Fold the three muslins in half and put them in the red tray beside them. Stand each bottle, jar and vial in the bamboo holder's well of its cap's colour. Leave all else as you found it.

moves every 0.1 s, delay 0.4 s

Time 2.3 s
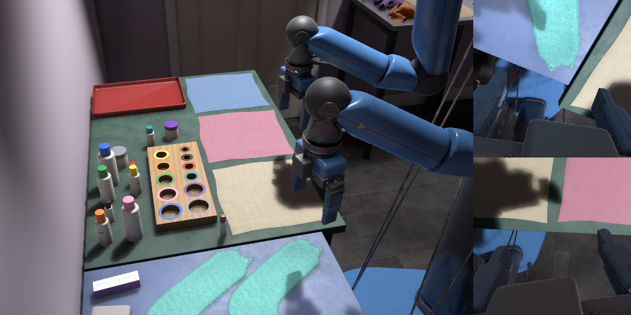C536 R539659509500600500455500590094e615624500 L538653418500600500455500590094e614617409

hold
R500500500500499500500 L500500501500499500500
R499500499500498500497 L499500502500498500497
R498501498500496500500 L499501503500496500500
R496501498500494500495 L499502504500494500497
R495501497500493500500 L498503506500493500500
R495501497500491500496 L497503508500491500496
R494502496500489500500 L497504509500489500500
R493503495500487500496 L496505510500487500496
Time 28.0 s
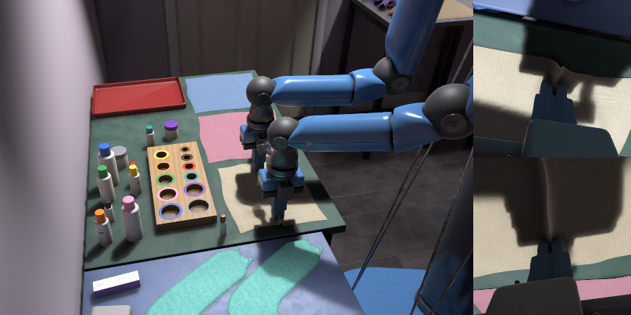C536 R516691496500600500403500478002e595624501 L526692450499600499403499477002e596604425

R500484500 L500484500
R500484500 L499484500
R500484500 L500484500501500499500
R500484500 L501483499
R500483500 L501483499
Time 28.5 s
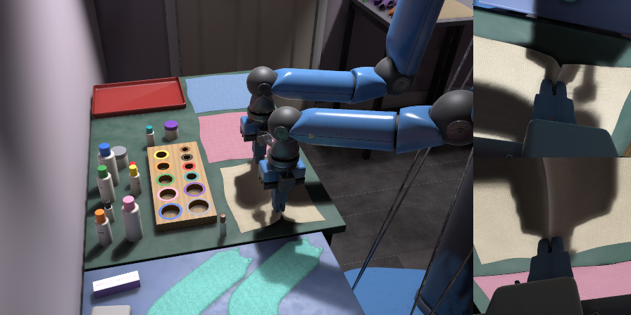C536 R516684496500600500403500478002e596624502 L526685450499600500403499477002e599606424

R500483500 L500483500
R500484500 L500484500
R500484500 L500484500
R500484500 L500484500500501500500
R500484500 L500483500
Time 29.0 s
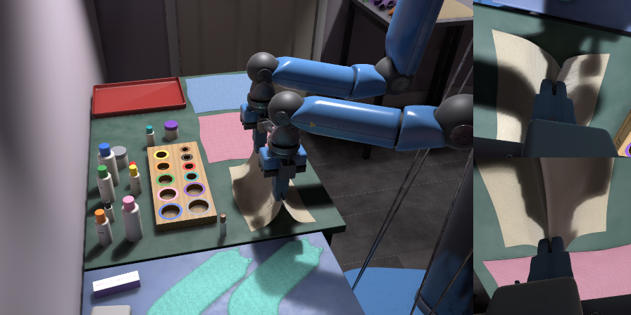C536 R516675496500600500403500478002e596624501 L526676450500600501403500477002e601608423

R500484500 L500483500
R500484500 L500484500
R500486500 L501486500
R500489500 L500488500
R500491500 L500491500
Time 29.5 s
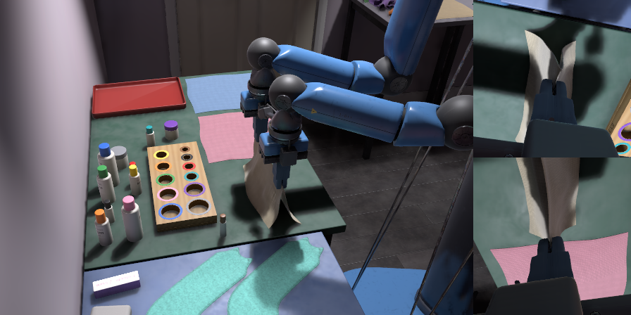C536 R516666496500600500403500478002e594624501 L526666450500600501402500478002e601608423

R500493500 L500493500
R500495500 L500496500
L500498500
hold
L500499500
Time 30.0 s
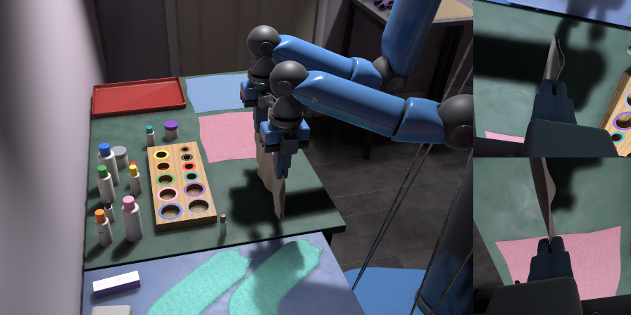C536 R516660496500600500403500478002e593624501 L526660450500600501402500478002e601608423

hold
hold
hold
hold
L501499500
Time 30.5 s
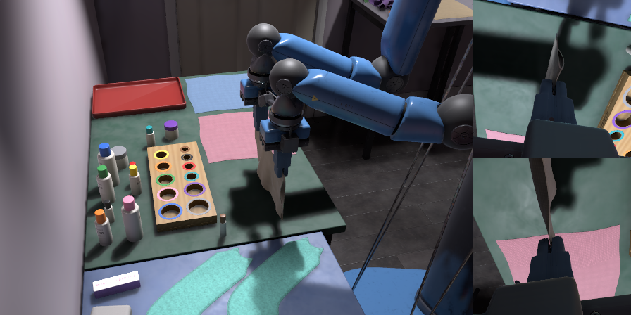C536 R516659496500600500403500478002e592624501 L526659450500600501402500478002e601608423

hold
hold
hold
hold
hold
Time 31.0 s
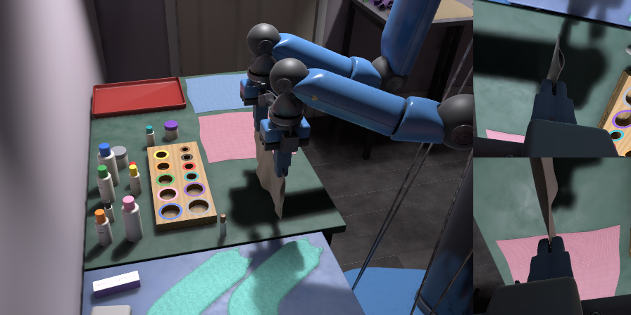C536 R516659496500600500403500478002e592624501 L526659450500600501402500478002e601608423

hold
hold
hold
hold
hold
B500499498
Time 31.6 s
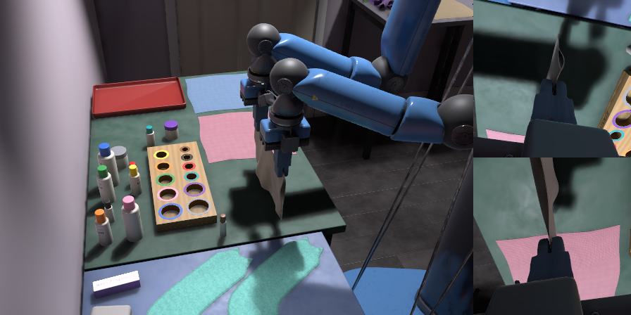C536 R516659496500600500403500478002e592624501 L526659450500600501402500478002e601608423

B501495492
B502489482
B503482471
B504476461
B504470452
B504465444
B505461437
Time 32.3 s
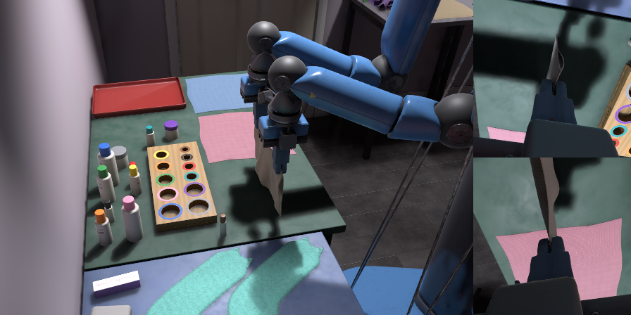C536 R516659501500600500402500480002e592624504 L525659454500600501402500481002e598608426

B505458431
B505456426
B505453423
B505452422
B505452422
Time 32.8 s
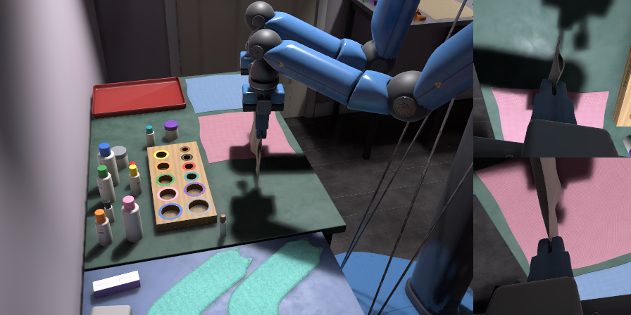C536 R516659540500600500400500499002e592624528 L516659493500600501400500500002e583608450

B505454423
R502499499 B505455426
B505458431
L501499498 B505461436
B504466443
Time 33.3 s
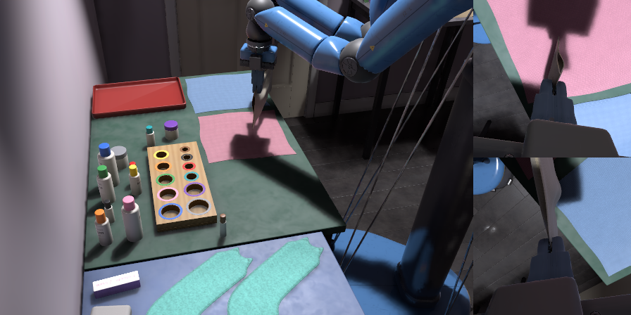C536 R532659596500600500404500528002e601624563 L518659552500600500404500529002e570608491

B504471451
B504476461
B503482470
B502488481
B501495491
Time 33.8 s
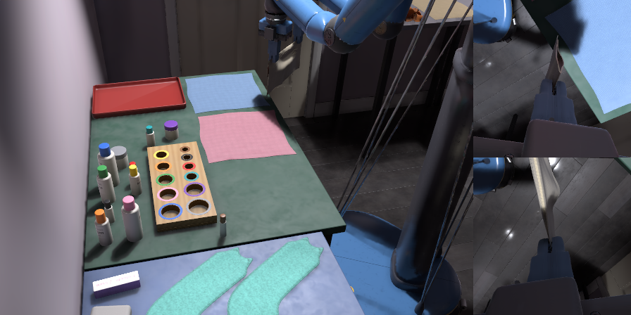C536 R559659640500600500414500552002e617624591 L534659601500600500415500552002e569608529

hold
hold
hold
hold
hold
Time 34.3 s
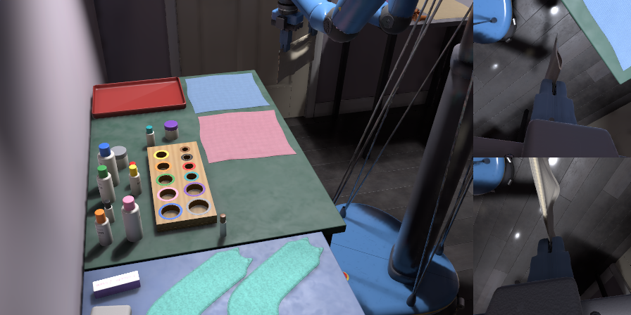C536 R572659656500600500420500560002e625624600 L543659619500600500420500561002e571608543

hold
hold
hold
hold
hold
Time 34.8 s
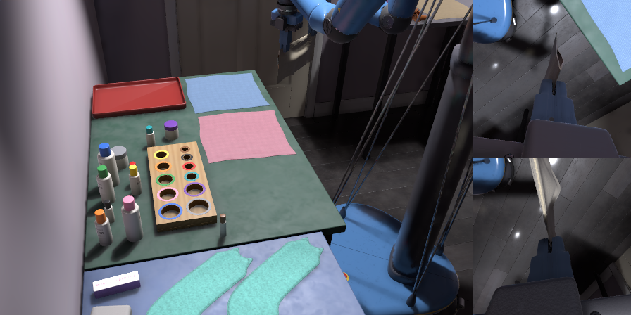C536 R572659655500600500420500560002e625624600 L543659618500600501420500560002e571608543

hold
hold
hold
hold
B503500500
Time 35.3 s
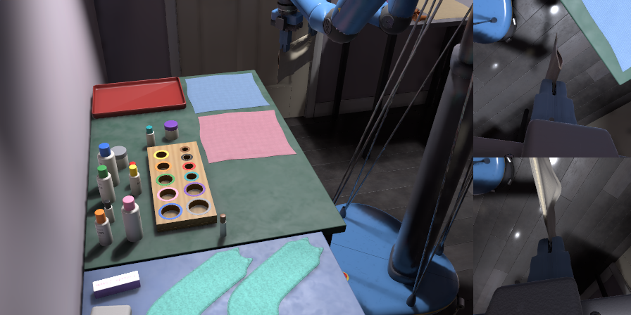C536 R572659655500600500420500560002e625624600 L543659618500600501420500561002e571608543

B508499500
B514497500
B520495500
B525494500
B529493500
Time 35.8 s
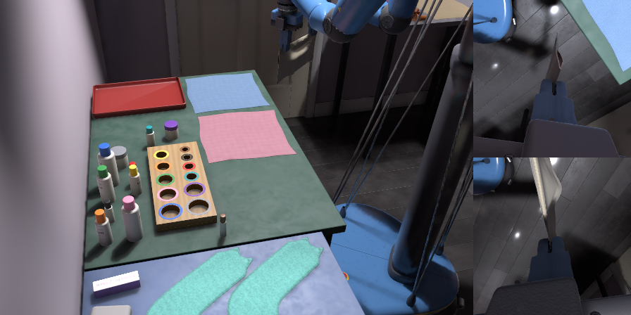C536 R572659655500600500420500560002e625624600 L543659618500600501420500561002e570608543

B532492501
B534492501
B535492500
B535492500
B535491500
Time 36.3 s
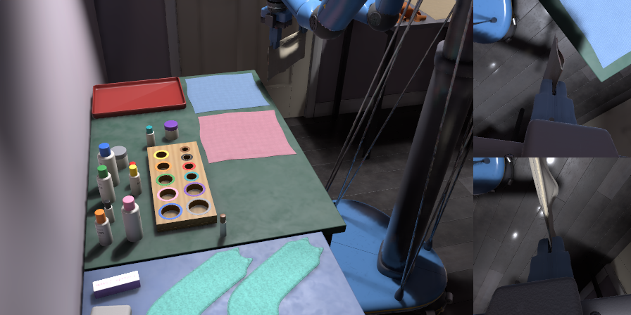C536 R562659662500600500420500560002e615624607 L533659625500600501420500561002e561608550

B534492500
B532492500
B528493500
B524494500
B519496500
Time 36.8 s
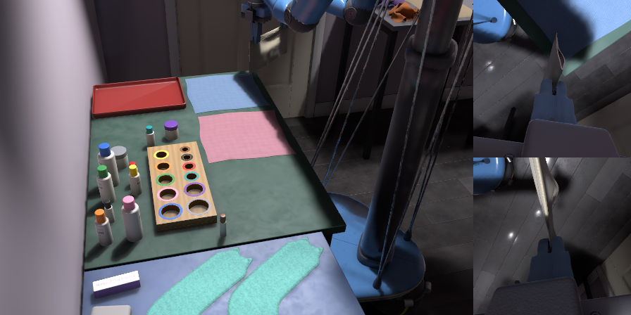C536 R546659674500600500420500560002e599624619 L517659637500600501420500560002e545608562

B513497500
B508498500
hold
hold
hold
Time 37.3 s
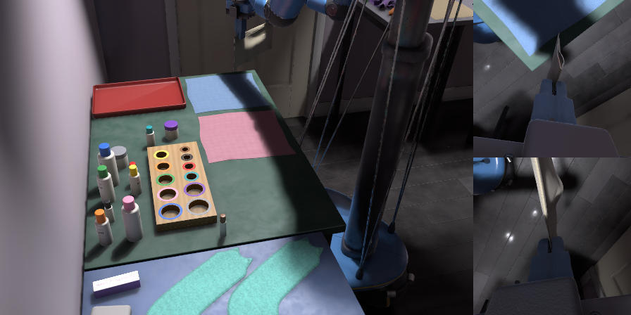C536 R534659683500600500420500560002e587624628 L505659646500600500420500560002e533608571

hold
hold
hold
hold
hold
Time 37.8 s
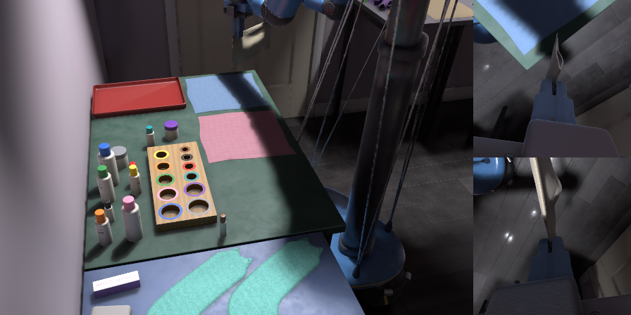C536 R532659684500600500420500560002e585624629 L504659647500600501420500560002e531608572

hold
hold
hold
hold
hold
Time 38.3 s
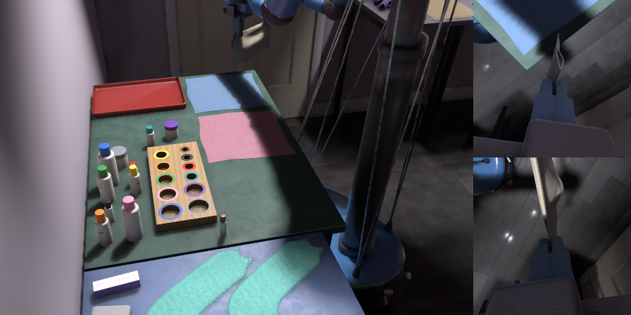C536 R532659684500600500420500560002e585624629 L503659647500600501420500560002e531608572

hold
hold
hold
hold
hold
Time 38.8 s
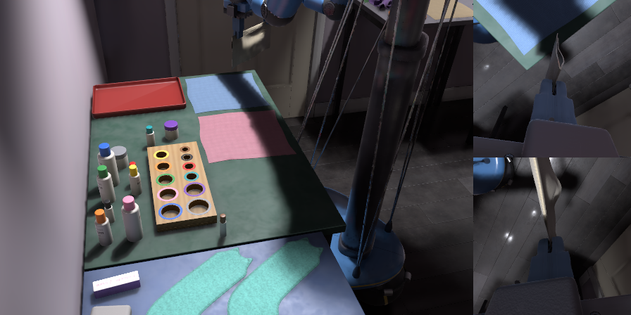C536 R532659684500600500420500560002e585624629 L503659647500600501420500560002e531608572

hold
R498499498500502500500 L497500499500501500500
R495499496500503500500 L494500498500502501500
R492499495500503500500 L490499496500503501500
R490499493500503500500 L487499495500504501500
R487499490500504501500 L482499494500504501500
R485499488501504501500 L479499492501504501500
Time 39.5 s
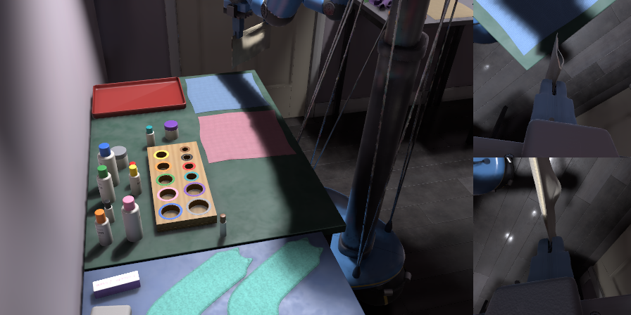C536 R532659684500600500421500561002e585624629 L503659647500600501421500561002e531608572

R482498486501505501500 L475498491501504501500
R479498484501506501500 L472498490501505502500
R476497482501506501500 L468497489502506502500
R474496480501506501500 L466496487502507503500
R472496479501507502500 L464496487502508503500
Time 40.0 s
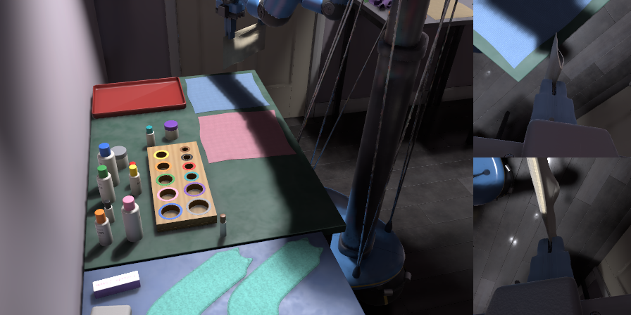C536 R526659679499600501425499566002e584624629 L495659644499600501425498566002e528608571

R471495478502508502500 L463495486503507503500
R471495478502507502500 L464494486504507503500
R471494478502507502500 L464494487504507503500
R471494477502507503500 L464494487503507503500
R471494477502507503500 L464494487504507504500
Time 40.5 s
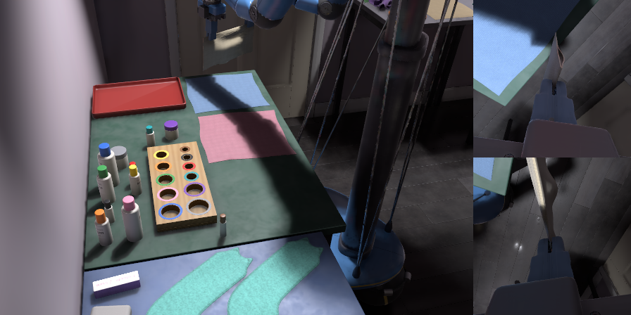C536 R512657669497600503433496574002e579623629 L477657638495600505434493574002e522608568

R472493477503508502500 L464493486505507504500
R472492477504508502500 L465492486505508504500
R471491476504507503500 L465491486506508504500
R471490476504507503500 L465491486506507504500
R471489476505507503500 L465489486507507504500
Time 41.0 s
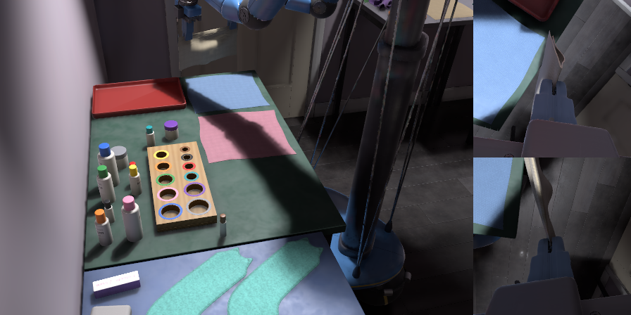C536 R496654657494599508444490582002e571622629 L457654631491599513444484582002e514607563

R471489476505507503500 L465488486508507504500
R471488477505507503500 L466488486508506504500
R471487477506506502500 L467487486507506504500
R471486478506506502500 L467486486507506504500
R471485479506505503500 L467485486508505503500
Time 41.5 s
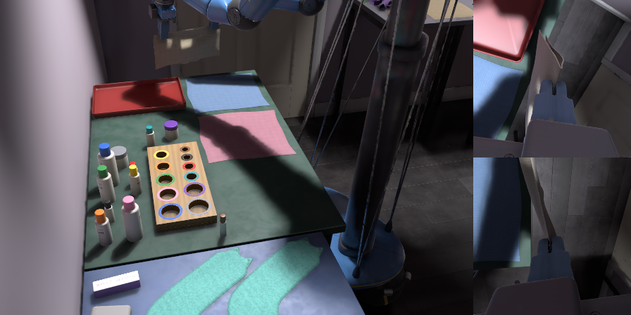C536 R480649644492598518457480588002e560618625 L438649623487596526458471586002e506605558

R471484479506504503500 L469484486508504503500
R472482480506504502500 L469482486507504503500
R473480481506504502500 L470480487507504503500
R473479482506504502500 L471479488508504502500
R475479484505503502500 L474479488507503502500
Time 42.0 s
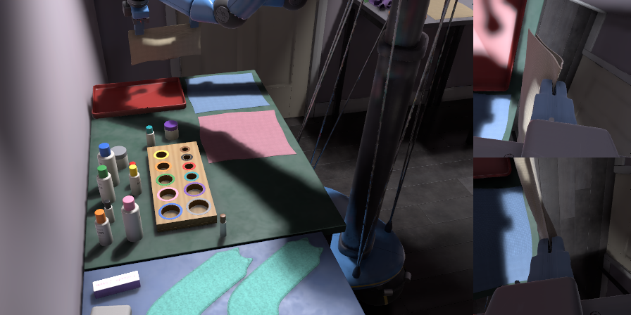C536 R463642631490595529468469590002e545611619 L419642616485590541470456585002e497601553

R478480486505502502500 L477480489506502502500
R482482489505502501500 L480482491505502502500
R485484490504502501500 L483483492505502502500
R487487492503501501500 L487486494504501501500
R490489494503501501500 L489489495503501501500
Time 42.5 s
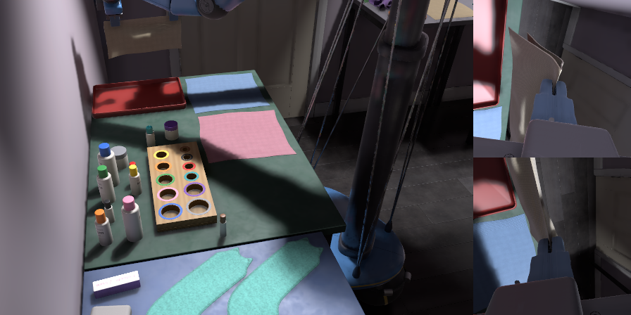C536 R448632621489591540476458588002e531599611 L403632609485583554478444580002e486593548

R493491496 L492491496502501501500
R495494497502500501500 L495494498502500501500
R498497499501500500500 L497497499
hold
hold
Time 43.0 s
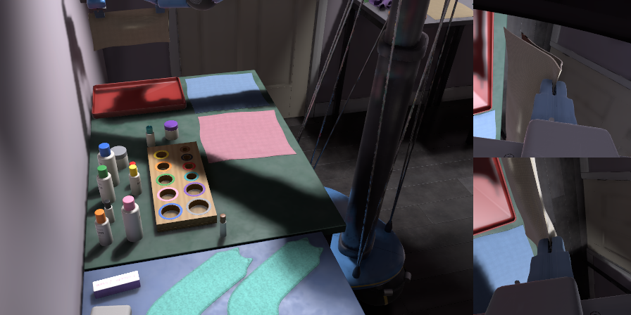C536 R440624616489587547479451585002e522590606 L394624605485578561482437575002e479586545

hold
hold
hold
hold
hold
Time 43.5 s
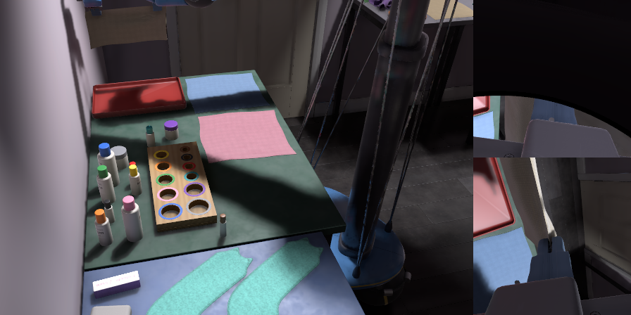C536 R438622615488587548480450584002e521588605 L393622604484576562482436574002e478585544

R501502500 L500501500
R501507500e500507500 L500506500e499506500
R501514500e500515500 L500513500e499514500
R500520500e500520500 L500520500e499519500
R500524500e501521500 L500525500e500520500
R500522500e501520500 L500523500e500519500
R501519500e500519500 L500519500e499518500
R501518500e500519500 L500518499e499518500
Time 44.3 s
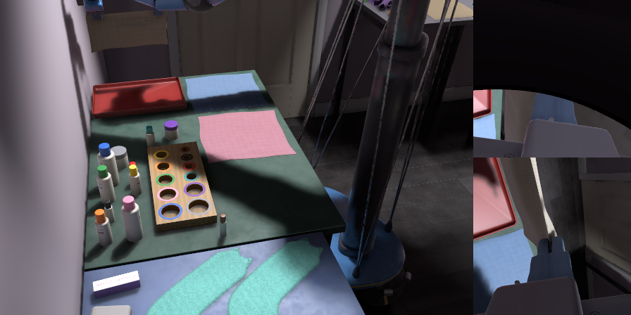C536 R438627615488587548480450584002e521591605 L393626604485577562482436574002e478588544

R501518500e500519500 L501517499e499518500
R501516500e500518500 L500516500e499518500
R500517500e500519500 L500517500e499518500
R500518500e500519500 L500518500e499519500
R501519500e500520500 L500519500e499519500
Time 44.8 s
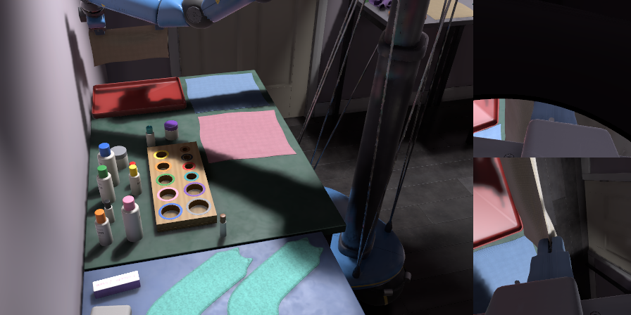C536 R438639615488587548480450584002e522601605 L393639604485577562482436574002e478599544

R501518500e500520500 L500518500e499519500
R501519500e500520500 L500518500e499519500
R500518500e500519500 L500518500e499519500
R500514500e499518500 L500514500e499518500
R501507500e499513500 L500507500e499513500
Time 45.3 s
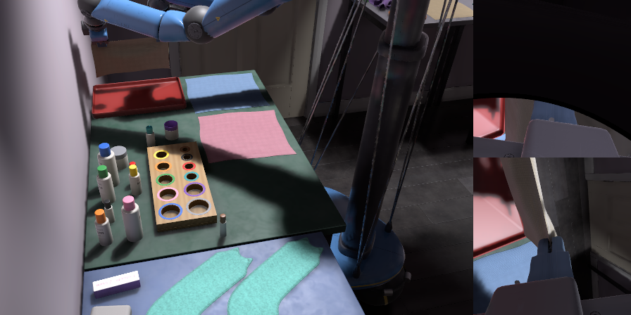C536 R438649615488587548480450584002e521612605 L393649604485577562482436574002e478609544

R501501500
hold
hold
hold
hold
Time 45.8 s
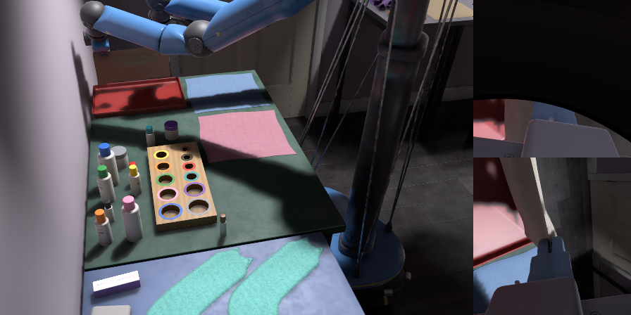C536 R438656615488587548480450584002e521621605 L392656604485577563482436574002e478619545

hold
R500501500500501500500 L500501499500501500500
R500502500 L500502499
R500504500 L500503500
R500505500 L500505500
R500507500501500500500 L500507499
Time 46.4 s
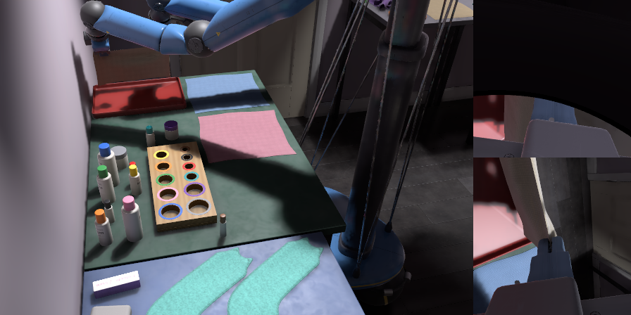C536 R438656615488587548480450584002e521621605 L393656604484577562482436574002e478619545

R500508500 L499508499
R500509499 L499509499
R500509499 L500509498
R501510497 L501510496
R502510494 L501510494
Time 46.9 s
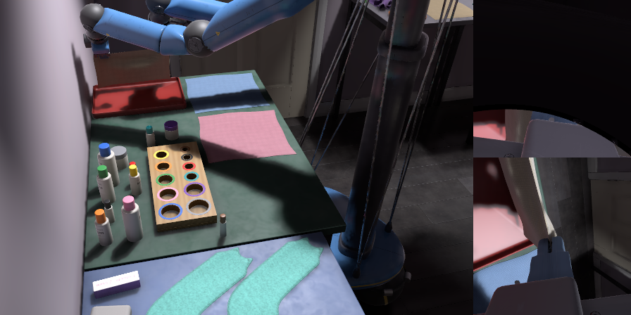C536 R438658615489587549480450584002e521621605 L392658604485577563483436575002e478619544

R503509491 L502509491
R503509488 L503509489
R503510488 L503510488
R503509489 L503509489
R503509490 L503509489
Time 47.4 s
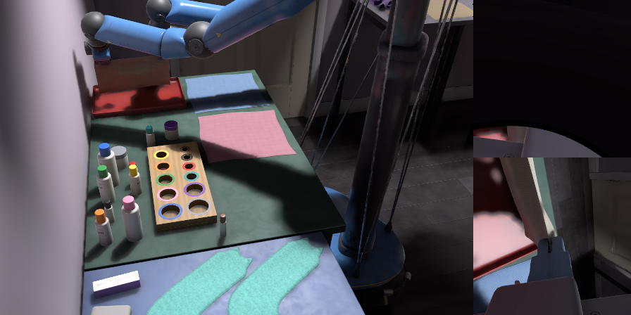C536 R438664614489586549480450584002e522622604 L392664602485577563483436575002e478620543

R503510490 L502510490
R503510490 L502509490
R503509490 L503509490
R503509490 L503509490
R503509489 L502509490
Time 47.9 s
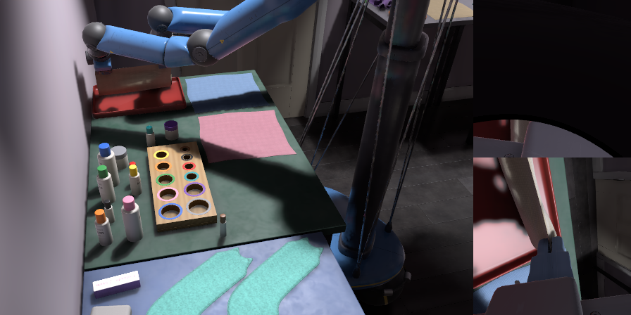C536 R439669607489586549480450584002e523622601 L394669596485577563483436575002e480624540

R503509489 L502510490
R503510490 L503510490
R503510491 L503509490
R503509490 L502509490
R503509490 L502509489
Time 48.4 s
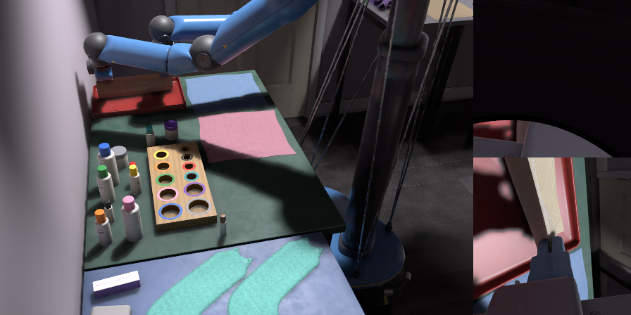C536 R441675602489586549480450584002e523621599 L395674591485577563483436575002e482627537

R503509490 L503510489
R503509490 L503510490
R503509490 L502509491
R503509491 L502508491
R503508492 L502507492
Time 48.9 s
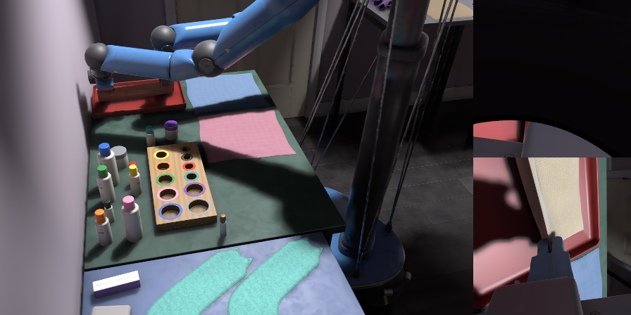C536 R442680596489586549480450584002e523620596 L397680585485577563483436575002e484629534

R502507493 L502507493
R501505494 L502506494
R501504495 L501505495
R502504496 L501503496
R501503497 L501502497
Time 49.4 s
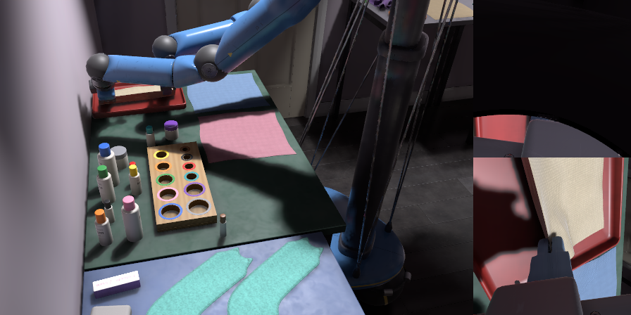C536 R443685591489586549480450584002e522617592 L398685580485577563483436575002e485631532

L500502498
R501500500
hold
hold
hold
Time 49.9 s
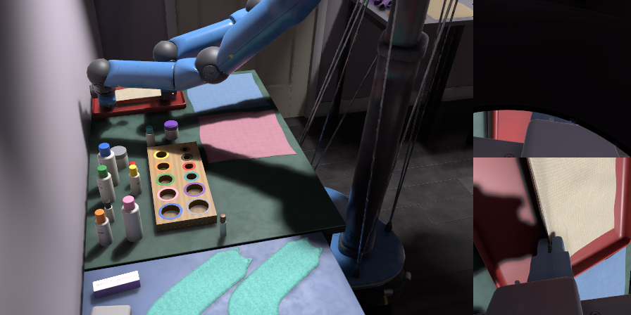C536 R444688588489586549480450584002e520613590 L399688577485577563483436575002e486632531

R501500498 L501499498
R502500495 L502499495
R502499494 L502500494
R502499495500500500512 L501500495500500499512
R501499497 L500499497
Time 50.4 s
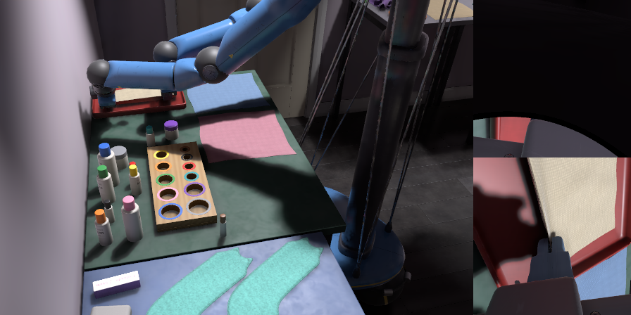C536 R444688588489586549480450584002e521613590 L398688577485577563483436575002e486631531

L500499499
R500500500
hold
R500498499 L501498499
R501496498500500500504 L501496497500500500504
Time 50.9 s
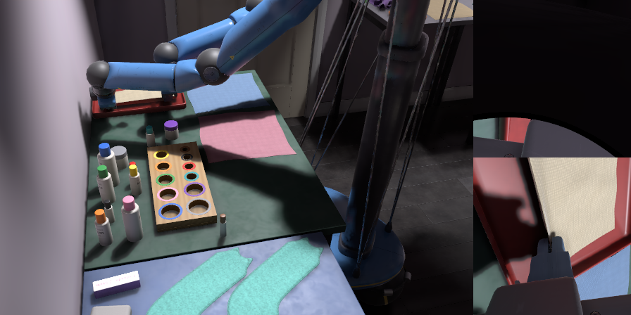C536 R445688586489586549480450584005e520612589 L399688575486577562482436575002e486632530

R502493496 L501494495
R502490494500500500506 L502492493500500500506
R502487493 L503489491
R502485492500500500506 L503487490500500500506
R502485492 L503486489
